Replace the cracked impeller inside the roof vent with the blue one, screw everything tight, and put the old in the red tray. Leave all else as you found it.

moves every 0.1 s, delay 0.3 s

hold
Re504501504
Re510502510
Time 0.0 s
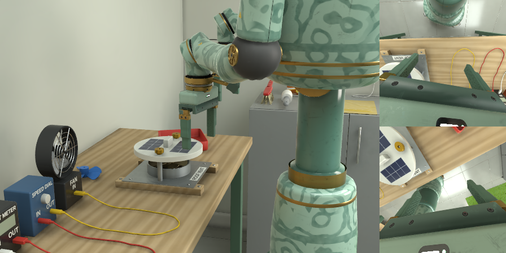C515 R527578630500600501552499586110e577524577 L504588547500600499448500414110e528526479

Re513502513
R501499500
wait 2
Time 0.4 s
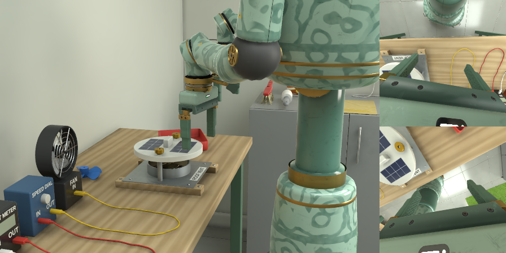C515 R527578630500600501552499586110e580525580 L503588547500600499448500414110e528526479

hold
B501498496
B504492487
B507485476
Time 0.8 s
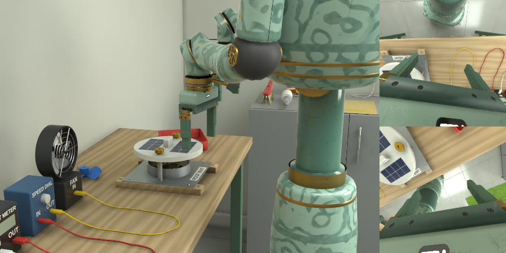C515 R527577630500600501552499586110e581525581 L503588547500600499448500414110e528526479

B509479465
B512472454
B514466445
B516462438
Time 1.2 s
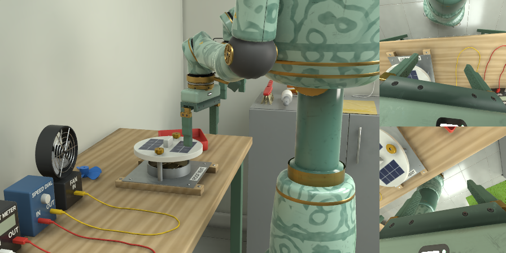C515 R533577637500600501556499583110e583525584 L505588555500600500444500417110e527526485

B517458432
B518455427
B519453424
B519453423
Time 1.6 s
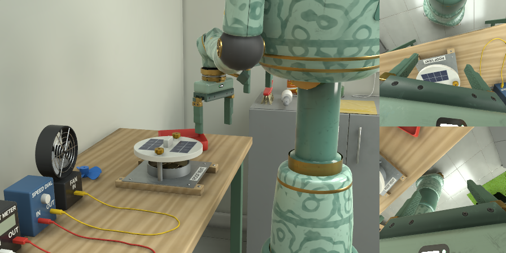C515 R557577658500600501570499572110e596525596 L516588582500600500430500428110e524526507

B519453424
B518454426
B517457430
B516462436
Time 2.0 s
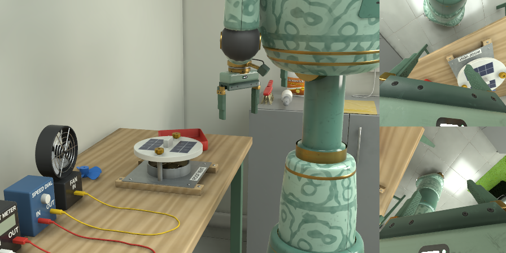C515 R595578679500600501584500554110e618525609 L537589615500600499416499446110e527526539

B514466444
B512471453
B510478463
B508484474
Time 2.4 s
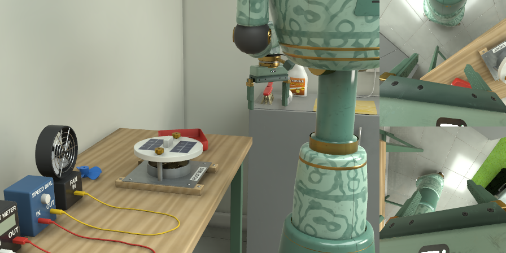C515 R635578690500600500594500533110e645525618 L564588641499600499406499467110e540526573

B505491485
hold
hold
hold
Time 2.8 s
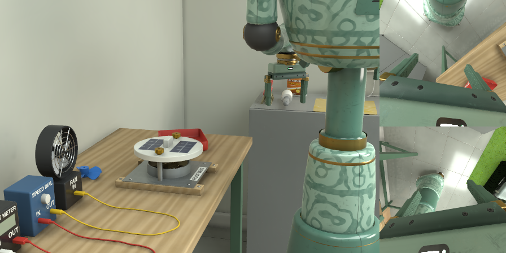C515 R651578692500600500597500525110e654525619 L576588649499600500403499475110e545526584

hold
hold
hold
hold
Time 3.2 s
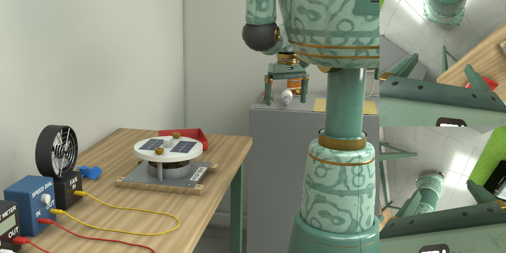C515 R650577692500600501597499525110e654525619 L575588649500600500403500475110e545526584

hold
hold
hold
hold
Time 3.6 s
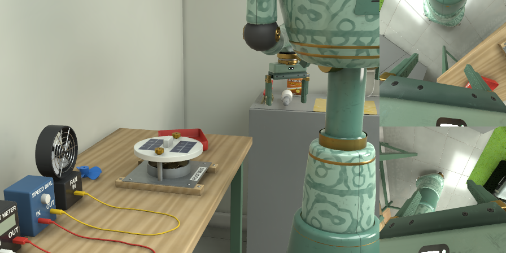C515 R650577692500600501597499525110e654525619 L575588649500600500403500475110e545526584

L498501499500501500500
L495503497499504500500
L491505495499507499500e494501496
L486506494499511499500e492501494
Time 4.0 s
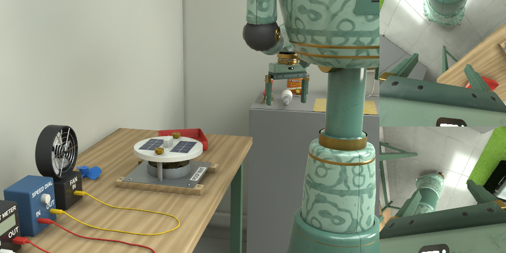C515 R651577692500600501597499525110e654525619 L575589649499600500403499476110e545526584

L482508492498514499500e489501493
L478510490498516499500e486500492
L475511488498519498500e483500490
L471511486498522498500e481500489
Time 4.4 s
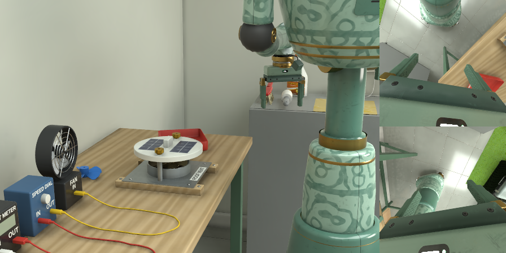C515 R650577692500600501597499525110e654525619 L570591647500600498401500488110e543527582

L467510486499524498500e479499488
L465510485499526497500e477497487
L462509484499528497500e476496486
L459507484500530497500e475495486
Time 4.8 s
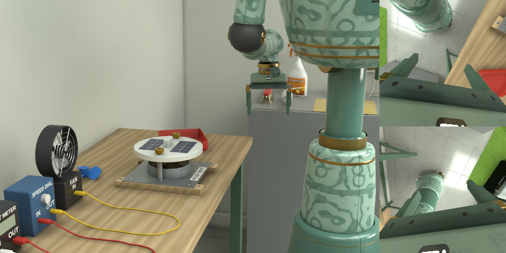C515 R650577692500600501597499525110e654525619 L559596641502600494402503519110e535527578

L458505484500531497500e474494485
L457504485501531497500e474493486
L456501486502532498500e474491486
L457499486502533498500e474489486
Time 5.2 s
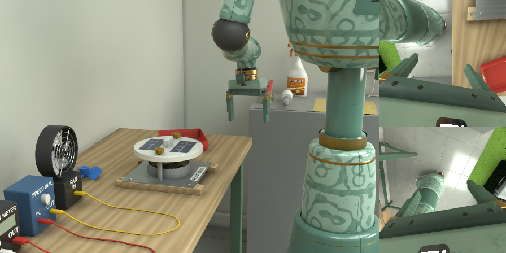C515 R650577692500600501597499525110e654525619 L541599635504600492420508559110e525525572

L457497487502533498500e475488487
L458494489503532498500e476487487
L460492490503530499500e478487488
L462491492503529500500e479487490
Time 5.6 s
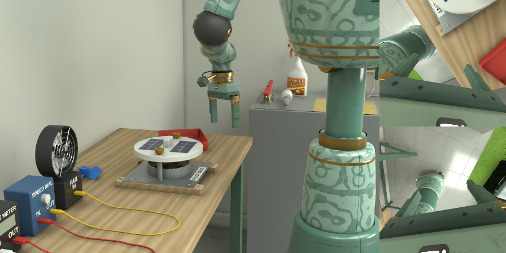C515 R650577692500600501597499525110e654525619 L520599628504600493463508593110e510520564

L465491493503528500500e480487491
L468490495503526500500e482487492
L472489496503524500500e484487493
L475490496502521501500e487488494
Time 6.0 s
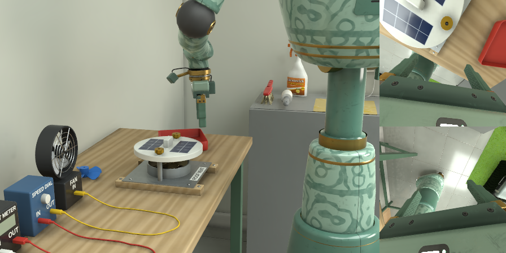C515 R650577692500600501597499525110e654525619 L505596624503600495502505600110e503515560

L479491497502518501500e489490495
L483492499502515501500e491492496
L488493499501512501500e493494498
L492495499500508501500
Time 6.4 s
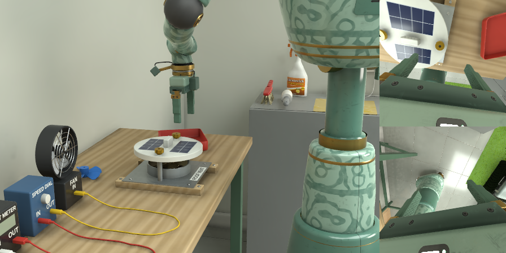C515 R650577692500600501597499525110e654525619 L493592623501600498536501593110e496509557

L496498499500504500500
L498499500
hold
hold
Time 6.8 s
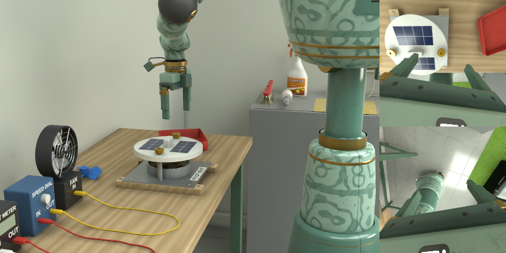C515 R650577692500600501597499525110e654525619 L488589622500600500551500586110e492506556

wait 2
R500502500
R500504500e500504500 Le499502498
R500505500e501507500 Le498504497
R500507500e501509500 L500499499e497504497
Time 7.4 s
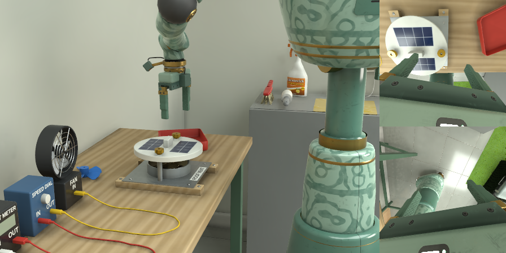C515 R650578692500600501597499525110e654525619 L487589623500600500551500586110e492506556

R500508499e500509500 Le496504497
R500510499e500511500 Le495506497
R500512500e500513500 L500499500e494507497
R500514500e500515500 Le494507497
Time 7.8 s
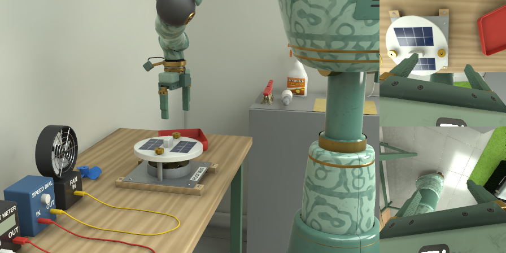C515 R650581692500600501597499525110e654529619 L487589622500600500551500586110e491508555

R500515500e500516500 L500499500500500500500e493507497
R501516500e500517500 Le492508497
R501517500e500518500 Le492509497
R500518500e500519500 Le492509498
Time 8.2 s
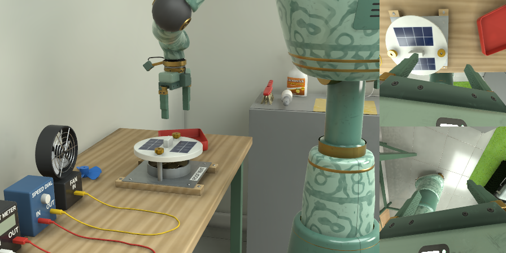C515 R650587692500600501597499525110e654535619 L487589622500600500551500586110e488511554

R500520500e500520500 Le491508498
R500521500e500520500 Le490508498
R500521500e500520500 Le491508499
R500521499e499520500 Le491507499
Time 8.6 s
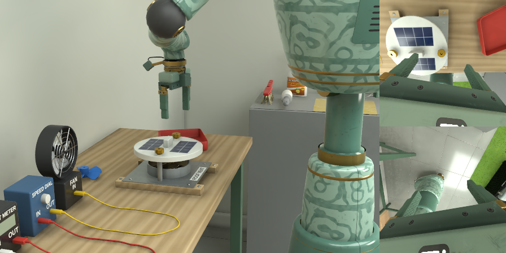C515 R650596692500600501597499525110e654543619 L487589622500600500551500586110e484515553

R500522499e499520500 Le491507499
R500522500e499520500 Le491506499
R500522500e499520500 Le491505500
R500520500e499520500 Le491505500
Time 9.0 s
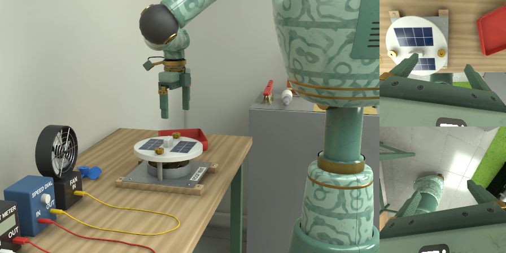C515 R650606692500600500597500525110e654552619 L487589622500600500551500586110e480518552

R501519500e500520500 Le491505500
R501519500e500520500 Le491504501
R500520500e500520500 Le491503501
R500519500e500520500 Le492503501
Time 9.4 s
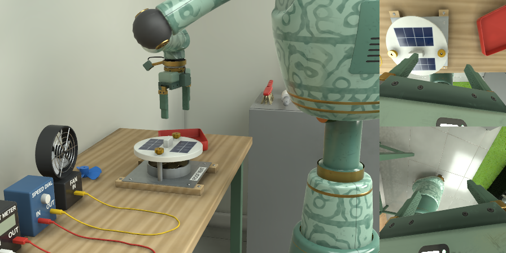C515 R650614692500600501597500525110e653559619 L487589623500600500551500586110e477520552

R500518500e500520500 Le492503501
R500518500e501521500 L500500499e492502501
R500518499e501521500 Le493503501
R501517499e502521500 Le494504501
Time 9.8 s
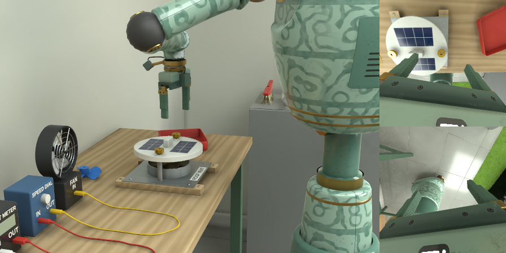C515 R650622692500600501597499525110e653568619 L488589623500600500551500586110e473522552

R501515500e502521501 L500500500e495506500
R500513500e501517501 L500501500e497507500
R500512500e501513500 Le499507500
R500511500e500510500 Le499507499
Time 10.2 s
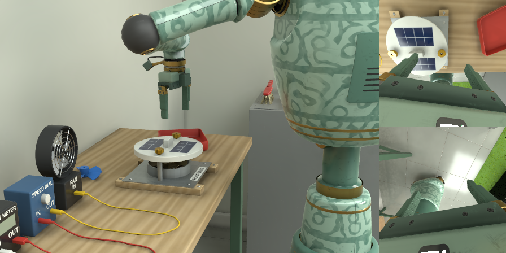C515 R651630692501600501597499525110e654577619 L487589622500600500551500586110e470523553

R500509500e500509500 Le500506499
R500507500e500508500 Le500505499
R500505500e500506500
R500503500e499504500
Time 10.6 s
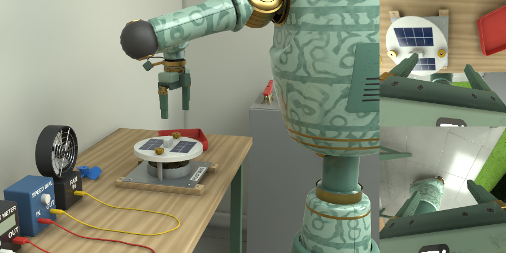C515 R650635692500600501597499525110e654583619 L487589623500600500551500586110e470526553

hold
L500501499
hold
hold
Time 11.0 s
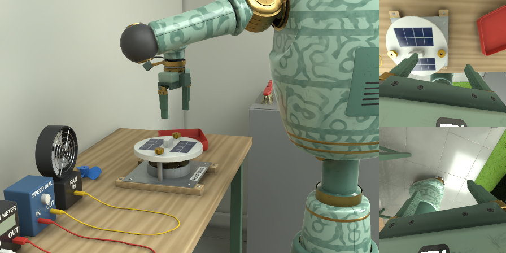C515 R650637692500600501597499525110e654586619 L487589623500600500551500586110e469528553

hold
L500510499500518500460
L500520498500536500460
L500522498501541500460
L501521499501542500464e509521496
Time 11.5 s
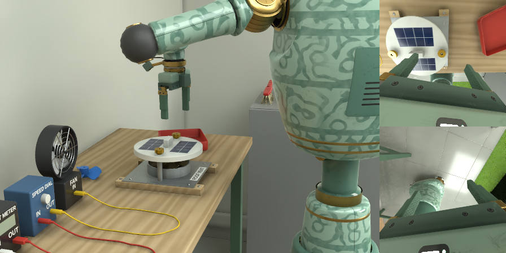C515 R650637692500600501597499525110e654586619 L487589622500600500554500584107e470528552

L501519499501543500500
L501517500501542500500
L500515500500542501500e506514499
L500512500500542501500e506512499
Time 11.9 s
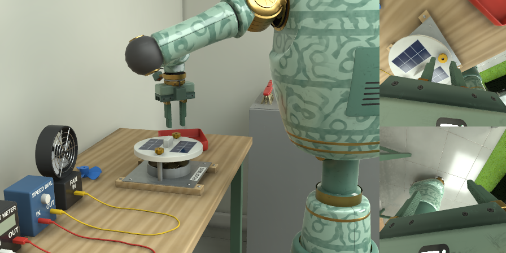C515 R650637692500600501597499525110e654586619 L487599622500600500593500536034e472535551

L500509500500542500500e505509499
L500507500500539500500e503506499
L500503500501524500500
L501500500500509500500
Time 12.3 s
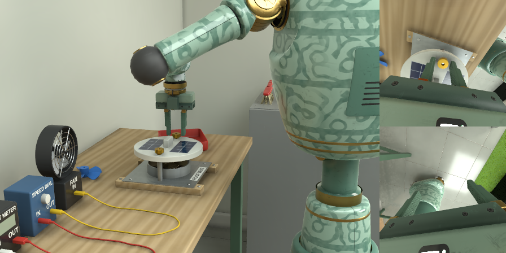C515 R650637692500600501597499525110e654586619 L487606622500600500594500465034e475542551

hold
hold
L500500499500475499466
L500500499500450499500e501501498
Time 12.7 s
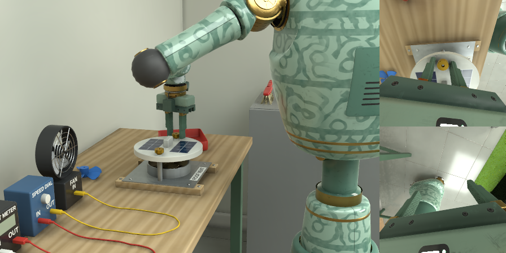C515 R650637692500600501597499525110e654586619 L488607622499600500584500445034e476543551

L500500500500442500500
R500500499 L500500500500441500500e501501499
L500500500500441500500
L500500500500442500500e500500500
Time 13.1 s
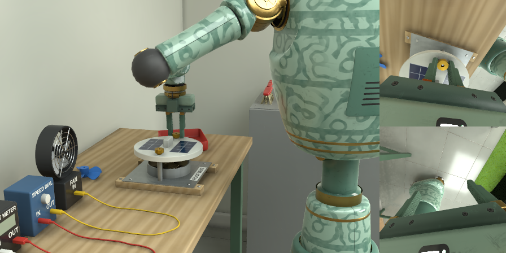C515 R650637692500600501597499525110e654586619 L488607622500600500600500501025e476543551

L500500500499442500500e501503500
L500500500499441500500
L500500500500441500500e500499500
L500500500499442500500
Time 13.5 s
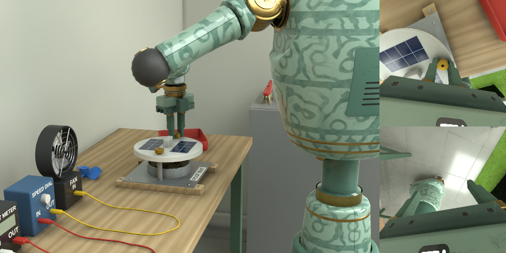C515 R650637692500600501597499525110e654586619 L487607622500600500562500578024e476543550

L500500500499442500500e500501501
L500500500500441500500
L500500500500441500500e500501500
L500500500500442499500
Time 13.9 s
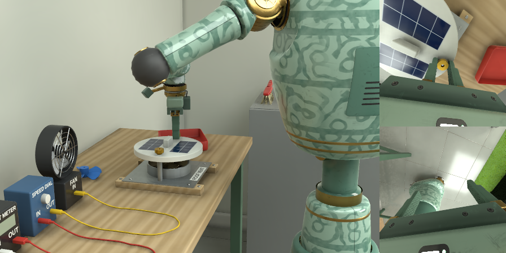C515 R650637692500600501597499525110e654586619 L487607622500600500489500599024e476542551

L500500500500442499500e501501501
L500500501499441499500
L500500501499441499500e499500501
L500500501500442499500
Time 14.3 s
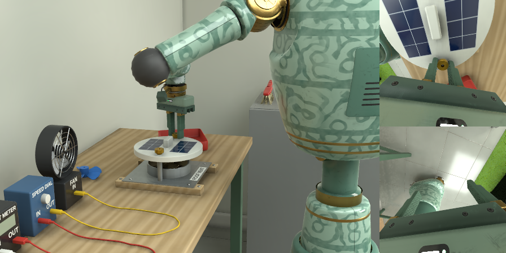C515 R650637692500600501597499525110e654586619 L487607621500600501416499554024e476542550

L500500501500442500500e501502499
L500500501500441500500
L500500501500441500500e501502500
L499500501500441500500
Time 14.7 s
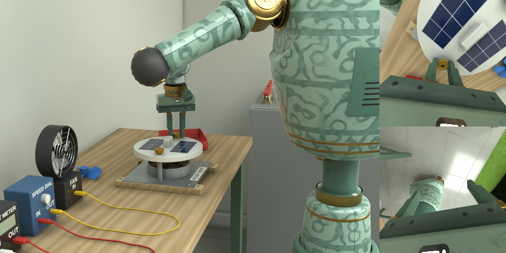C515 R650637692500600501597499525110e654586619 L488607621500600500409500458024e475542551

L499500500500442500500e500500499
L499500500500442500500
L499500500500441500500e500500500
L499500500500445499500
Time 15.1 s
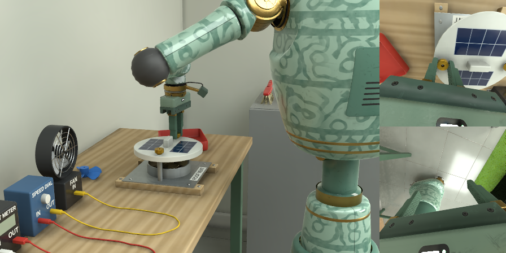C515 R650637692500600501597499525110e654586619 L488607621500600500465500406024e475542551

L499500500500466499500
hold
hold
hold
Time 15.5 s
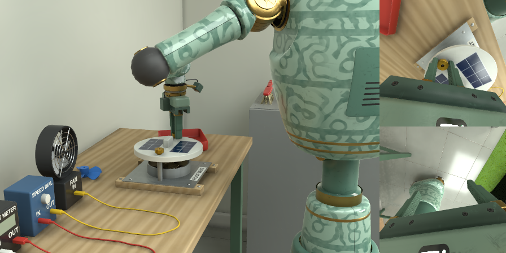C515 R651637692500600501597499525110e654586619 L488607622500600500544500410024e475542551

L499500500500525500510e501502500
L499500500500549500500e501502500
L499500500500558501500e501502501
L499500500500560501500
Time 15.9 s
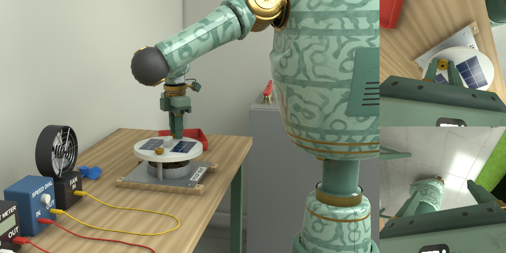C515 R651637692500600501597499525110e654586619 L488607622500600501543500410024e475542551

L499500500500560500500e500501500
L499500500500559500500
L500500500501559500500e501501499
L501499500501559500500
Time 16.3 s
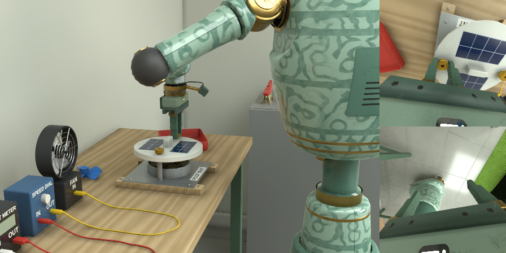C515 R650637692500600501597499525110e654586619 L488607621500600500459500409024e475542551

L501499500500559500500e501502500
L500500500500558501500
L500500500500558500500e500500500
L500500499500559500500
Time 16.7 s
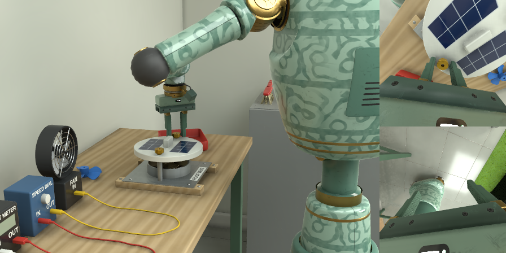C515 R650637692500600501597499525110e654586619 L487606622500600500403500475034e475542550

L500500499501558500500e501501499
L500500500501558500500
L501499500500558501500e500501501
L500499500500558501500
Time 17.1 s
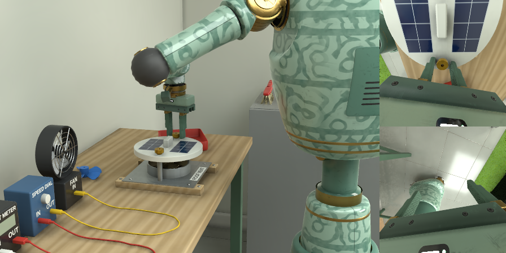C515 R650637692500600501597499525110e654586619 L487607622500600500426500568034e476543550

L500500500500558500500e501501500
L500500499500559500500
L500500500501559500500e501501499
L500500500501558500500
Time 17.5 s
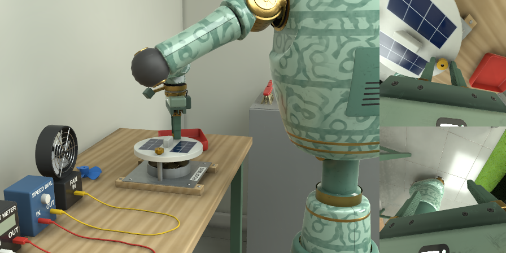C515 R650637692500600501597499525110e654586619 L487607622500600500495500600034e475542551

L500499500500558500500e500501499
L500499500500559500500
L501500500501559500500e501502499
L500500499501558500500
